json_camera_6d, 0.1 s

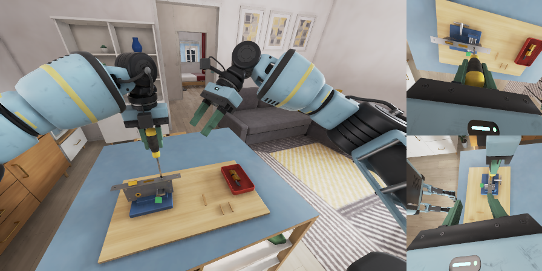R -10 -26 380, -57 81 10, -49 -44 75, 58. L -153 26 420, 1 86 51, 97 -12 20, 29. Base. Camera 507, 0 -86 -50
{"right": {"position": [-0.010, -0.026, 0.380], "rotation": [-0.654, -0.379, -0.655, -0.494, -0.442, 0.749], "gripper": 0.058}, "left": {"position": [-0.153, 0.026, 0.420], "rotation": [-0.231, -0.496, 0.837, 0.973, -0.123, 0.195], "gripper": 0.029}, "base": [0.000, 0.000, 0.000]}

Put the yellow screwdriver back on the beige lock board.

{"right": {"position": [-0.010, -0.026, 0.380], "rotation": [-0.654, -0.379, -0.654, -0.494, -0.441, 0.749], "gripper": 0.058}, "left": {"position": [-0.153, 0.031, 0.422], "rotation": [-0.136, -0.507, 0.851, 0.991, -0.067, 0.118], "gripper": 0.000}, "base": [0.000, 0.000, 0.000]}
